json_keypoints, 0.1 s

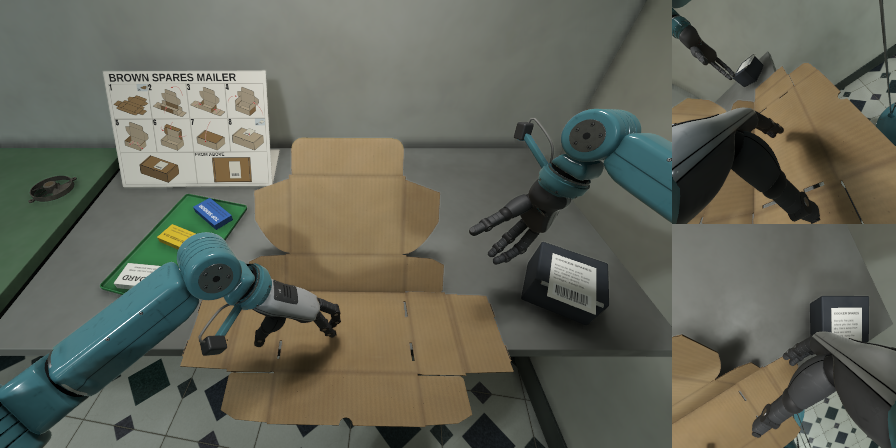R 530 -267 952, -20 74 -64, 16 -62 -77, 95, tips 15 -8 124, 21 102 126, 4 102 126. L 411 66 849, -1 5 -100, -21 98 5, 96, tips 16 17 121, 21 -107 124, 4 -111 123. Base. Head 0 45. Camera 149 0 1378, 71 0 -70, 0 -100 0
{"right": {"points": [553.6, -356.0, 1029.0, 520.9, -231.2, 996.5, 539.3, -302.5, 908.0], "thumb": [14.9, -8.4, 124.2], "index": [21.1, 101.7, 125.6], "middle": [4.4, 101.8, 125.5]}, "left": {"points": [412.0, 60.0, 968.4, 398.6, 122.5, 851.5, 422.6, 9.2, 845.6], "thumb": [15.5, 16.8, 120.7], "index": [21.2, -106.9, 123.7], "middle": [3.7, -111.3, 122.6]}, "base": [0.0, 0.0, 0.000], "head": [-0.002, 0.780]}

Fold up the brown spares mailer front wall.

{"right": {"points": [551.1, -356.3, 1030.1, 518.6, -231.6, 997.2, 537.2, -302.5, 909.4], "thumb": [15.1, -8.2, 124.2], "index": [21.2, 101.6, 125.7], "middle": [4.4, 101.6, 125.5]}, "left": {"points": [409.6, 59.7, 969.1, 396.5, 122.2, 852.1, 420.6, 8.9, 846.3], "thumb": [15.0, 16.6, 120.8], "index": [21.4, -110.9, 122.0], "middle": [3.7, -110.8, 122.8]}, "base": [-30.9, -4.0, 0.000], "head": [0.000, 0.780]}
